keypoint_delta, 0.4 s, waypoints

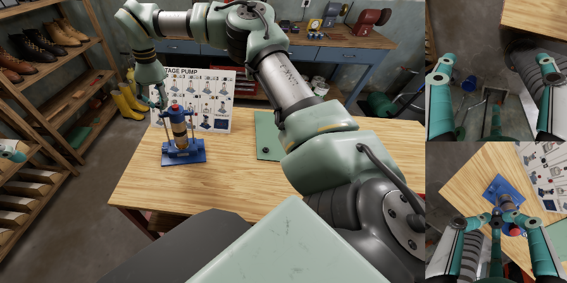R -187 359 497, 0 100 -1, 96 0 30, 23, tips 0 -18 146, 17 11 146, -17 10 146. L -412 245 136, 0 100 0, 82 0 57, 142, tips 0 82 147, 71 -41 147, -71 -41 147. Base. Head -35 48. Camera 640, 0 74 67, 100 0 0

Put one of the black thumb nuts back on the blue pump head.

R502500500514501505487501496t500515492i481489489m521488488 L500500500 B500500500
